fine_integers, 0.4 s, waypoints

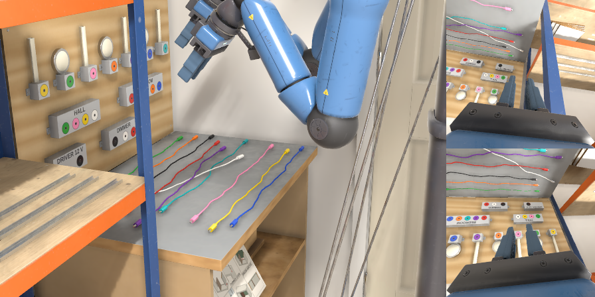R 573 -219 430, 61 9 -79, -14 99 0, 25. L 453 81 410, 61 -7 -79, 13 99 1, 24. Base. Camera 7 1361 690, 26 -91 -32, -96 -27 -2
57264,-21943,43036,-1800,24701,612,2484,45334,8122,40950,1617,24702,-450,2370,0,0,0

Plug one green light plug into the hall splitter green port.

57202,-21964,43071,-1804,24694,632,2484,45274,8071,40980,1615,24701,-431,2370,1878,-10751,-554
